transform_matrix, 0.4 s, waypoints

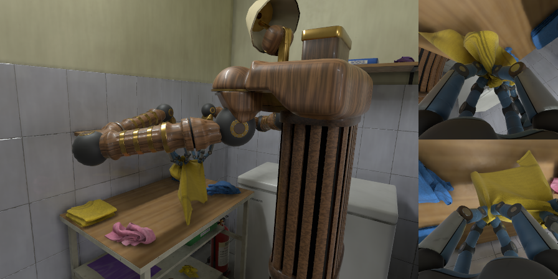R 528 -154 241, 0 26 -97, 71 68 18, 4, tips 0 -10 179, 16 1 179, 0 14 179, -16 2 179. L 528 -16 262, -1 -45 -89, 100 -1 0, 9, tips 0 16 178, 15 0 178, 0 -12 179, -15 0 178. Base. Camera -290 898 592, 57 -80 -17, -81 -59 3
right matrix: -0.708 0.706 -0.002 0.528 0.682 0.685 0.256 -0.154 0.182 0.180 -0.967 0.241; gripper: 0.004; thumb: 0.000 -0.010 0.179; index: 0.016 0.001 0.179; middle: 0.000 0.014 0.179; ring: -0.016 0.002 0.179
left matrix: 0.003 1.000 -0.006 0.528 0.891 -0.005 -0.454 -0.016 -0.454 -0.004 -0.891 0.262; gripper: 0.009; thumb: 0.000 0.016 0.178; index: 0.015 0.000 0.178; middle: 0.000 -0.012 0.179; ring: -0.015 0.000 0.178
base: 0.000 0.000 0.000

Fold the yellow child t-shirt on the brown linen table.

right matrix: -0.707 0.707 -0.003 0.528 0.682 0.684 0.259 -0.155 0.185 0.181 -0.966 0.247; gripper: 0.000; thumb: 0.000 0.017 0.162; index: -0.021 0.000 0.153; middle: 0.000 -0.022 0.153; ring: 0.020 0.000 0.154
left matrix: 0.003 1.000 -0.005 0.529 0.890 -0.005 -0.455 -0.015 -0.455 -0.003 -0.890 0.268; gripper: 0.000; thumb: 0.000 -0.008 0.163; index: -0.018 0.000 0.153; middle: 0.000 0.023 0.152; ring: 0.018 0.000 0.153
